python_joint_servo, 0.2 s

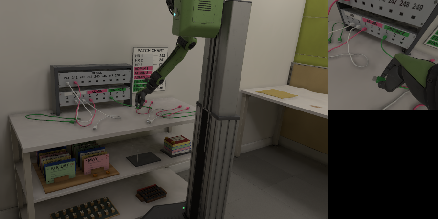R joints -42 41 74 -9 106, 175 -492 825, 24 31 -92, 45 -88 -17, 3, tips 15 33 124, 16 57 126, 7 45 63, -10 42 56. Torso joints 920. Base. Camera 525 1198 1352, -28 -91 -30, -96 27 7
arm.servo_j([-0.726, 0.724, 1.293, -0.165, 1.850])
arm.gripper.move(0.003)
arm.move_thumb(0.015, 0.033, 0.124)
arm.move_index(0.016, 0.057, 0.126)
arm.move_middle(0.007, 0.045, 0.063)
arm.move_ring(-0.010, 0.042, 0.056)
torso.move(0.920)
base.move(0.000, 0.000, 0.000)

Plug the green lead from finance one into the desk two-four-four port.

arm.servo_j([-0.746, 0.750, 1.352, -0.284, 1.940])
arm.gripper.move(0.000)
arm.move_thumb(0.020, 0.065, 0.110)
arm.move_index(0.023, 0.026, 0.110)
arm.move_middle(0.007, 0.045, 0.062)
